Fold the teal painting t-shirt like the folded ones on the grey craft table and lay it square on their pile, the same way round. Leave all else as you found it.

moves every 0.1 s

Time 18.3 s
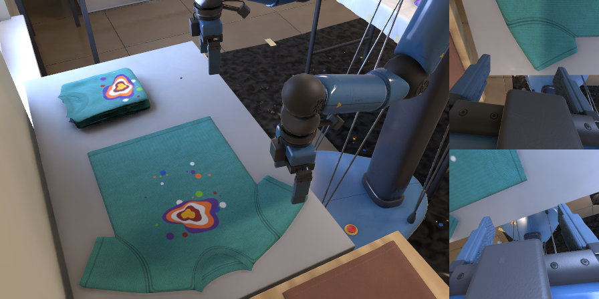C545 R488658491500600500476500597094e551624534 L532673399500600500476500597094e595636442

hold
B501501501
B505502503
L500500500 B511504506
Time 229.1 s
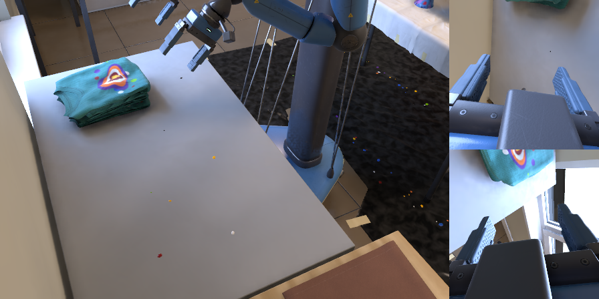C545 R436659557435570471436429471094e537642619 L466659494436570470562571532094e579644503

hold
hold
hold
L500501500
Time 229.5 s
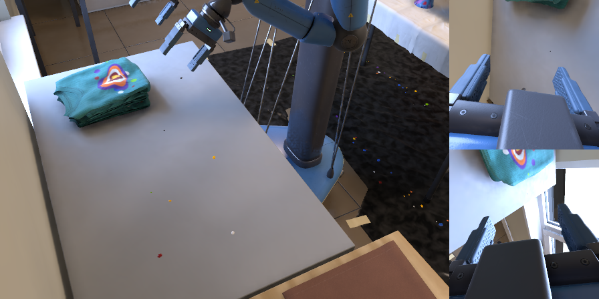C545 R437659557435570471436429471094e537642619 L466659494436570470562571532094e579644503

hold
hold
hold
hold
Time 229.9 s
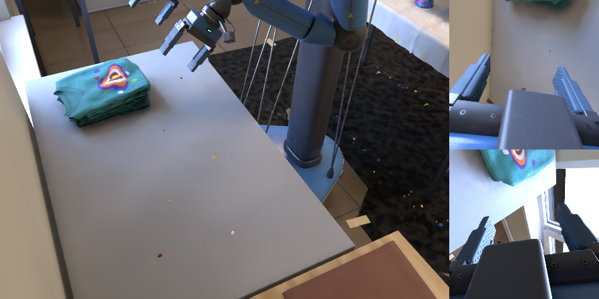C545 R437659557435570471436429471094e537642619 L466659494436570470562571532094e579644503

hold
hold
hold
hold
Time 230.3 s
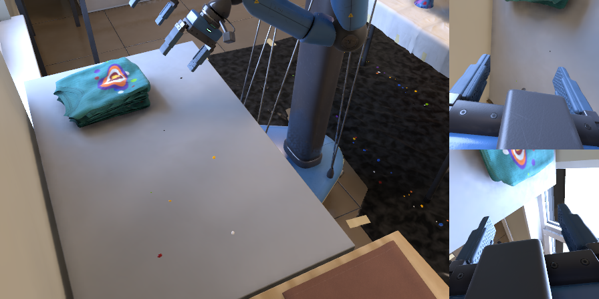C545 R437659557435570471436429471094e537642619 L466659494436570470563571532094e579644503

done
